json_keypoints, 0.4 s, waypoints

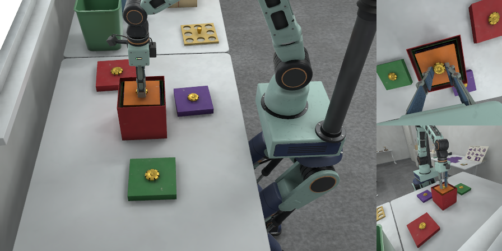R 487 -62 971, 3 -3 -100, 2 -100 3, 37. Base. Camera 385 997 1857, -3 -70 -71, -100 5 0
{"arm": {"points": [482.9, -58.2, 1090.7, 486.0, -34.0, 969.8, 487.4, -90.7, 971.8]}, "base": [0.0, 0.0, 0.000]}

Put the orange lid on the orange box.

{"arm": {"points": [483.2, -58.3, 1080.2, 486.4, -34.3, 959.4, 487.8, -90.6, 961.4]}}
